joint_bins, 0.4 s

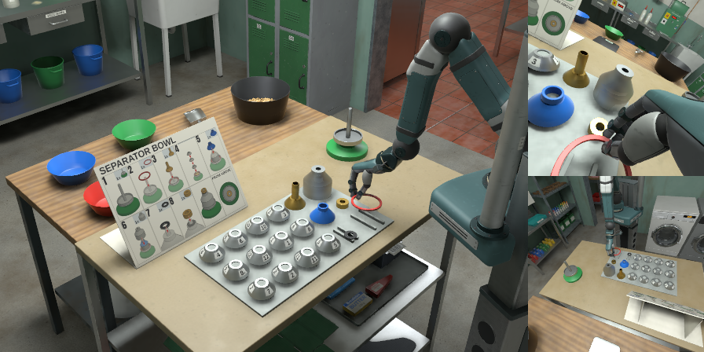R joints -29 35 140 -33 24, 412 230 63, -7 24 -97, 98 19 -2, 1, tips 15 39 124, 24 54 125, 7 54 126. Torso joints 755. Base. Camera -883 1121 1158, 76 -34 -55, -41 -91 0

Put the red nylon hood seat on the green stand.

156 104 112 161 139 0 128 128 128 128 128 128 128 128 128 128 128 128 128
